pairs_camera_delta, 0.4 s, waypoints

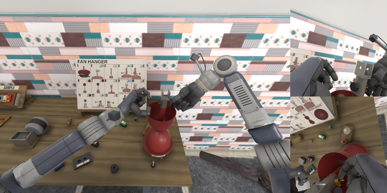R 89 34 520, -86 49 -17, 4 38 92, 7, tips 15 32 107, 19 63 109, 7 45 63, -10 43 56, -22 42 51. L 24 27 533, 88 16 44, 2 93 -37, 17, tips 17 -24 106, 17 -69 108, 7 -43 74, -10 -40 66, -22 -39 59. Base. Head 0 36. Camera 1379, 0 -81 -59

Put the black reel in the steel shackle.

R: position x=+49 y=-13 z=-3 rotation rx=+23.6 ry=+0.5 rz=+0.4 grip=-1 thumb thumb_x=+1 thumb_y=+0 thumb_z=+0 index index_x=-1 index_y=+0 index_z=-2 middle middle_x=+0 middle_y=+0 middle_z=+6 ring ring_x=+0 ring_y=-2 ring_z=+6 little little_x=+1 little_y=-3 little_z=+3 | L: position x=-32 y=-10 z=-12 rotation rx=-21.1 ry=+0.0 rz=-0.1 thumb thumb_x=+0 thumb_y=+0 thumb_z=+0 index index_x=+0 index_y=+0 index_z=+0 middle middle_x=+0 middle_y=+0 middle_z=+0 ring ring_x=+0 ring_y=+0 ring_z=+0 little little_x=+0 little_y=+0 little_z=+0 | base forward=+0 left=+0 turn_left=-0.2
